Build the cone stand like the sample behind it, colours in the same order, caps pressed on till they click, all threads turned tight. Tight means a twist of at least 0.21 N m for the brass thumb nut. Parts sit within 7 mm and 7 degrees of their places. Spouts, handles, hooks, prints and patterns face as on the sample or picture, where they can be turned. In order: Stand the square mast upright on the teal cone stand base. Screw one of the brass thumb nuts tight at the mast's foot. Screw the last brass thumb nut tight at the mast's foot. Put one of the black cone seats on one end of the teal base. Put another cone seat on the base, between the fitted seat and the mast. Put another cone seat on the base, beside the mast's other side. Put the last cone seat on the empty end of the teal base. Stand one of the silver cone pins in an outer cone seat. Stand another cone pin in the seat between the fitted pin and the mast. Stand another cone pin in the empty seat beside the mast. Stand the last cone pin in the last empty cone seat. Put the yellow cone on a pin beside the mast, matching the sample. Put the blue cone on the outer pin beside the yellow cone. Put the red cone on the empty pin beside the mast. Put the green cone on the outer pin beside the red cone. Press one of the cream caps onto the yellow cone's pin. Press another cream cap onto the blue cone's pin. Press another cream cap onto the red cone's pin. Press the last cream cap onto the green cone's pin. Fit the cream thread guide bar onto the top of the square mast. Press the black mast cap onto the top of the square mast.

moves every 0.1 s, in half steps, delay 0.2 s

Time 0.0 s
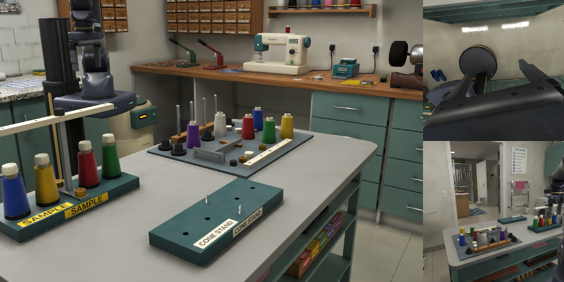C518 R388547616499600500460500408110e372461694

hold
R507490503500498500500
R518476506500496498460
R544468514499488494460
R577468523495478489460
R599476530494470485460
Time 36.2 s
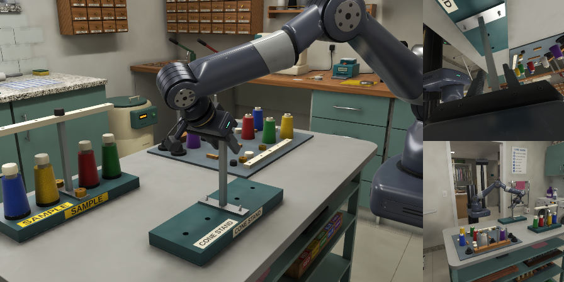C518 R512571468542571556420499561043e564499457

R555482596492524508500
R554496600492524510500
R551504603492526510500
R549504604492528510500
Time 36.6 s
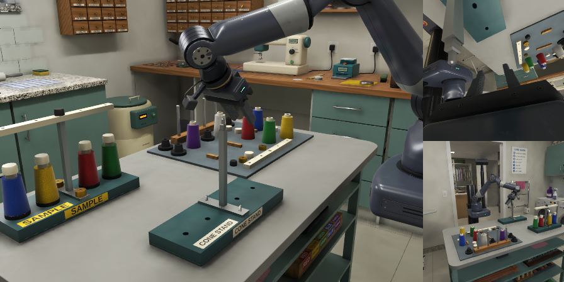C518 R525561489546578543432499573043e577481473

R545504605492528510500
R540504604494530512500
R538504604496532509500
R539504608496532509500
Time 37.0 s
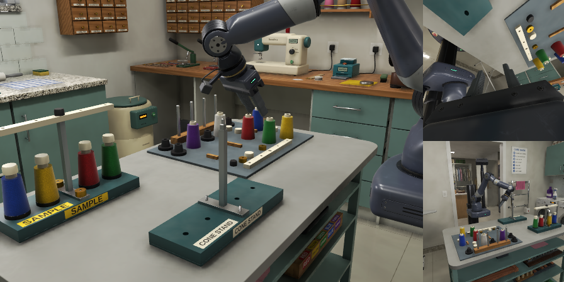C518 R534562510547583530447500585043e582477484

R535504609497530507500
R531502608499532504500
R529504608499532504500
R527504609500530502500
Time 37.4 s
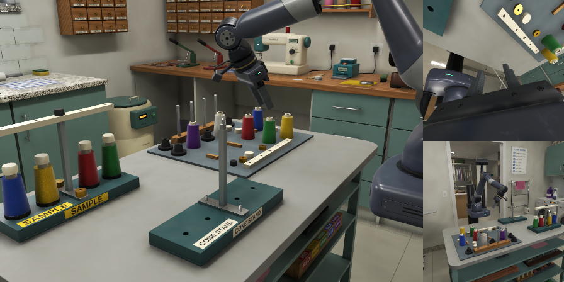C518 R542564533547587516469500595043e586476497

R524508612502528500500
R519516610502526500500
R515532607501524498500
R508552597501522498500
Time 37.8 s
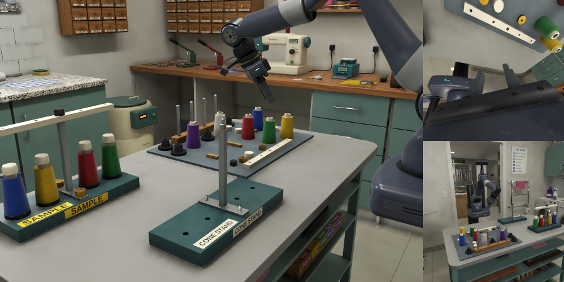C518 R548565557548588504492500600043e586482512

R502578578501520498500
R499596558500516498500
R497606540500508498500
R495606530501504498500
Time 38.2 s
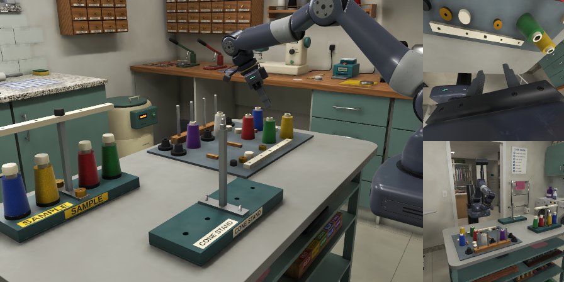C518 R550577579549587495510500599043e581499528

R495592522
R495574515
R498550509
R499532504
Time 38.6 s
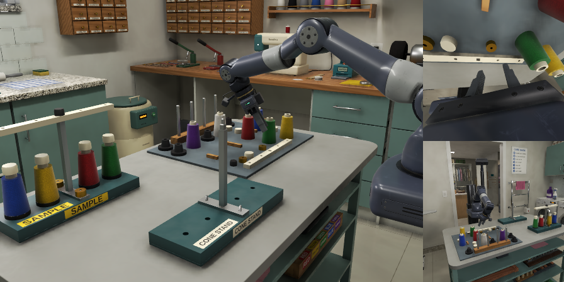C518 R548599586550586493515500599043e576517536

R502514501500500500500
R502502500
hold
hold
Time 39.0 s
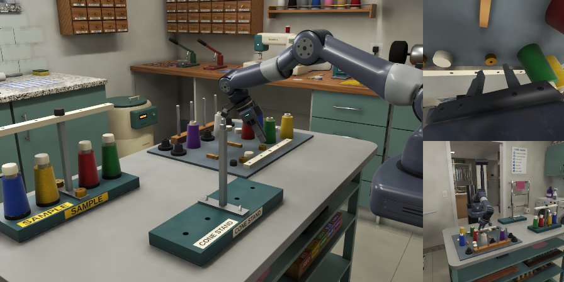C518 R548607587551586493515500599043e575523538

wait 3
R501500498
hold
R500498498
hold
hold
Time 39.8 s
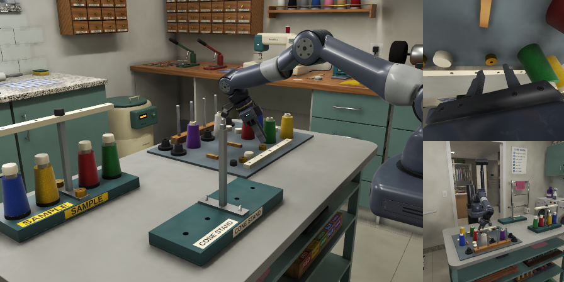C518 R548607587550586493515500599043e574523538

R502508500
R501518498
R500526498
R500528500
R502522500
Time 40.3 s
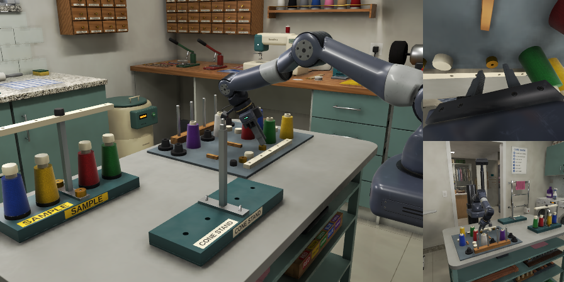C518 R548610587551586493515500599043e574524538

R502514500
R502506500
hold
R502498500500500500460
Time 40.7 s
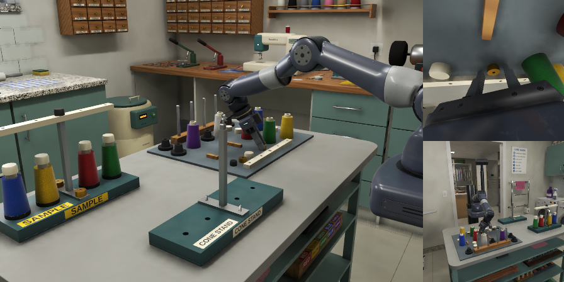C518 R548615587551586493515500599043e573527539

R502498500500500500460
R501498498500500500460
hold
hold
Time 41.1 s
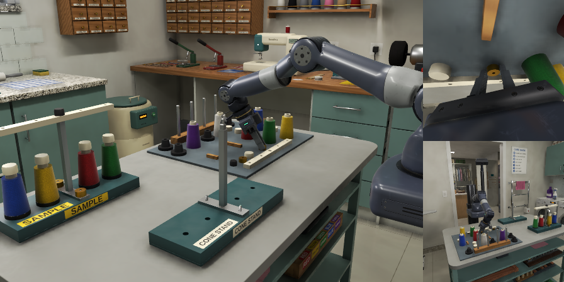C518 R548615587551586493515500599028e573528539

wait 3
R501488498
R501476494
R492464475500502500500
R483458455
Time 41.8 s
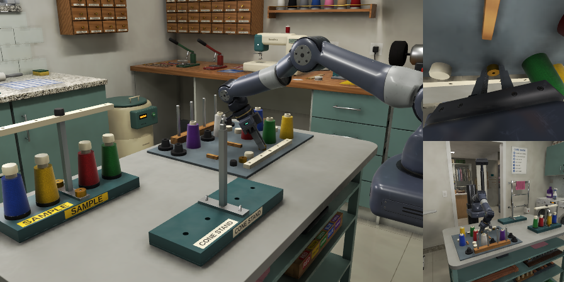C518 R548614587551586493515500599027e573527538

R471458429500502500500
R465466412500504500500
R462474398500506500500
R461478394498508500500
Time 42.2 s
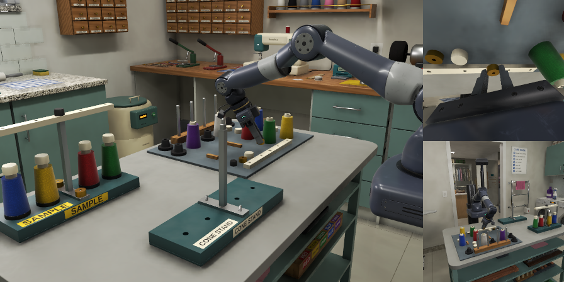C518 R544606577550586492516499599027e572518533

R459480393498508500500
R459482393500508500500
R458484391500508500500
R459484393498508500500
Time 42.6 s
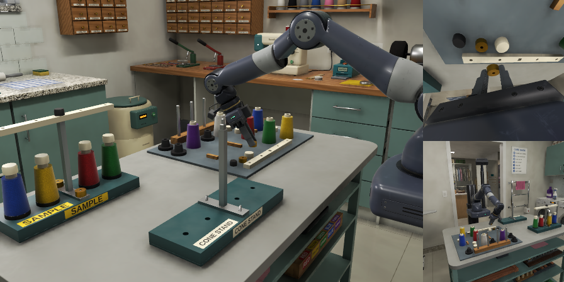C518 R535601555550586490521499598027e568510521

R459484395498508500500
R460484396500508500500
R459482395500508500500
R459482395498510500500
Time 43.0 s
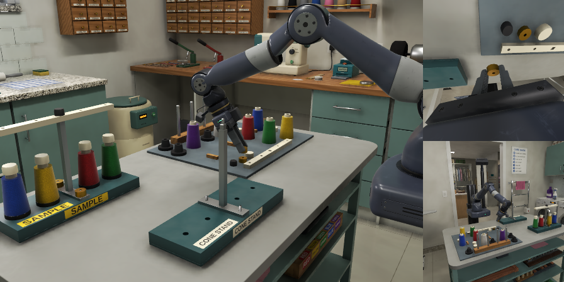C518 R524598528549586487527499596027e563506506

R459484395498510500500
R459484395500508500500
R459484393500506500500
R459486395498506500500
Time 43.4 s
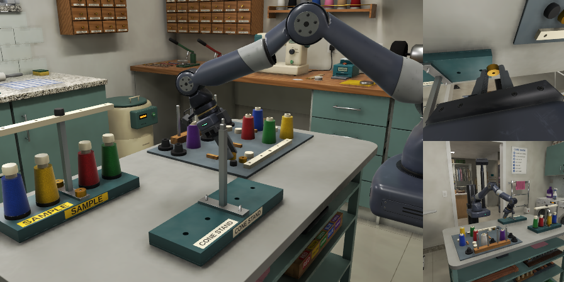C518 R515595508549586484533499594027e560506498

R462490396498506500500
R465496401500506500500
R468508417
R477518436498504500500
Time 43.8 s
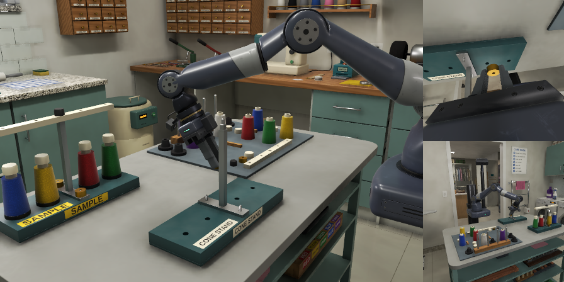C518 R505592485548586482537499593027e555510487

R488526464
R494528485
R499522496
R502514500
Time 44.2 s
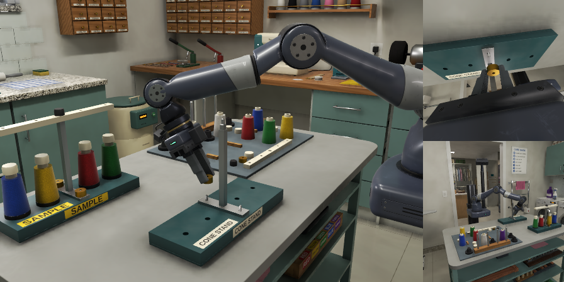C518 R500596470548586481540499592027e552518480

R502506501500500502500
hold
hold
hold
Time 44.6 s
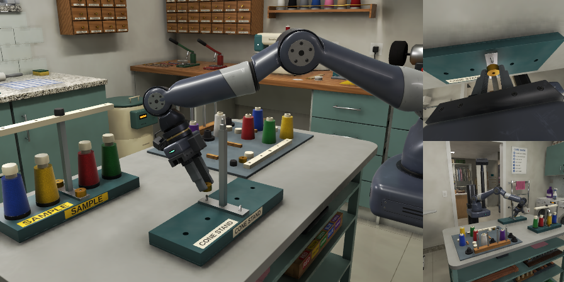C518 R499600470547586480540499592027e551520480

hold
hold
hold
R504496501
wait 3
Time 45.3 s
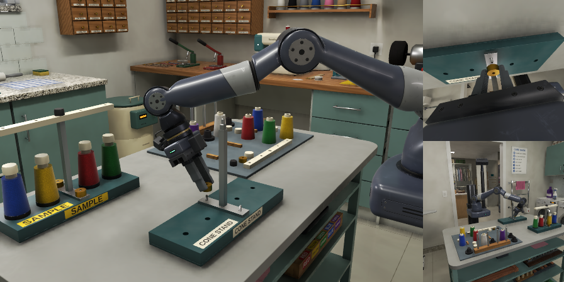C518 R499600470547586480540499592027e551520480

R504508501
R504516501
R502518501500500498500
R502516500
R504516499
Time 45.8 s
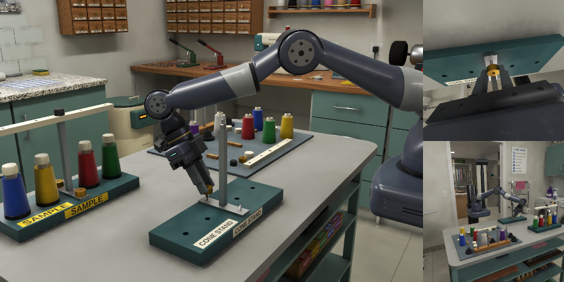C518 R500602470547586480540499592027e551520480

R502510500
R502506501
hold
hold
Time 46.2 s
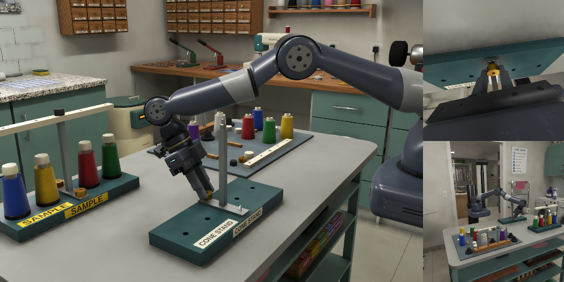C518 R499605470548586480540499592027e550523480

R504498499500510500500
R504498499500522500500
R502498500500534500500
R502498500500544500500
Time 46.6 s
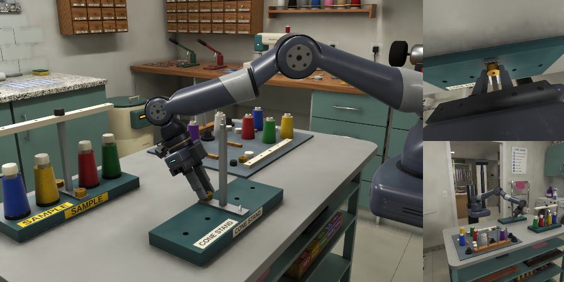C518 R499606470547586478545499590027e550523480

R502498500500546500500
R502498500500542500500
R502498500500534500500
R502498500500524500510
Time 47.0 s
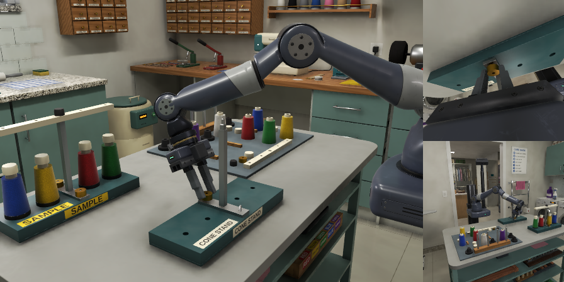C518 R499606470536586463573499568027e553515485

R502498500500512500504
hold
R507500503
R508502506502498501500
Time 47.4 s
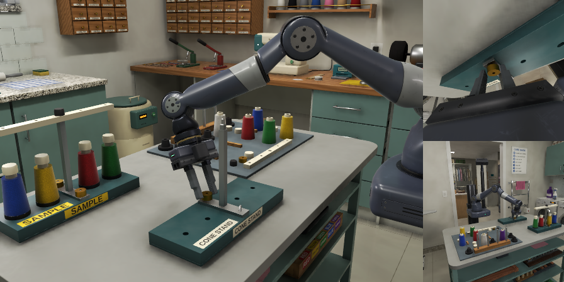C518 R499606469531586459580499559031e554513486

R496502517
R487502525
R486500518
R492498500500500500500
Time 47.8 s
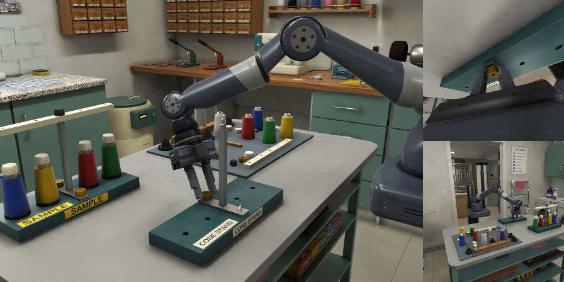C518 R499606472531586460580499560031e554513486

R506498482
R518498473
R524498470
R524498470
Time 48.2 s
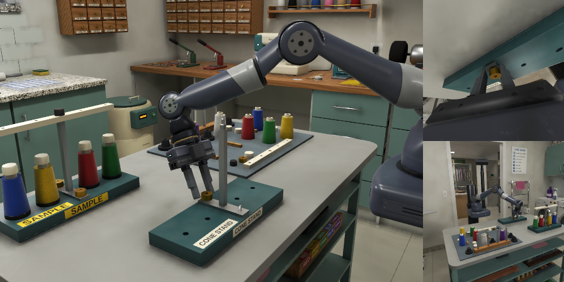C518 R498607471531586460580498560031e553516487

R521498485
R515498501
R498496519
R486498528
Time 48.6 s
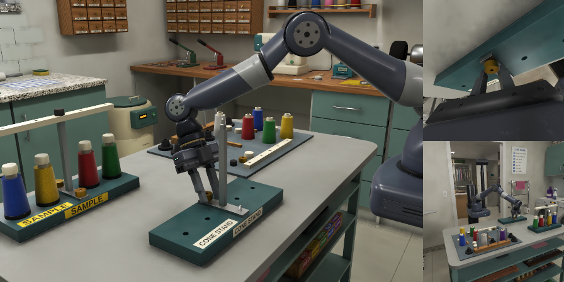C518 R502607466531586460580499560031e555511484

R481498533
R481498533
R484498520
R492498500
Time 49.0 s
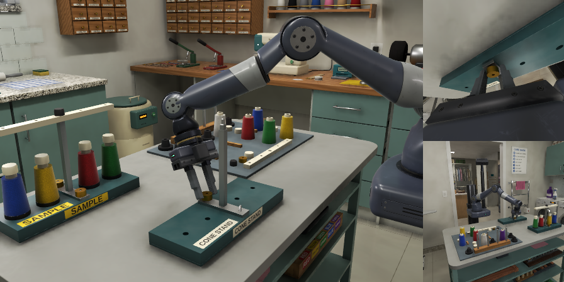C518 R498607472531586460580499560031e553515487

R506498482
R518498473
R524498470
R524498470
